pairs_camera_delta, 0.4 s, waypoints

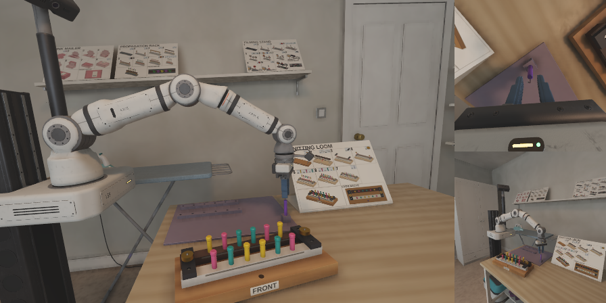R 219 156 776, 7 99 15, -42 17 -89, 25. Base. Camera 406, -6 -99 -15

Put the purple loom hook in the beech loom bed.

position x=+2 y=+40 z=+6 rotation rx=+0.0 ry=+0.0 rz=-0.1
